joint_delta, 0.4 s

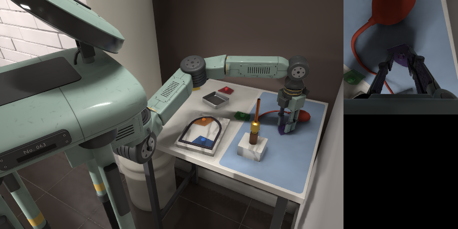R joints -25 106 92 76 74 92 -45, 810 -143 28, 0 0 -100, -11 -99 0, 34. Torso joints 593. Base. Camera 11 -615 698, 42 70 -58, 83 -55 -7

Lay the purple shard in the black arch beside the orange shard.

R500500500500500500500466
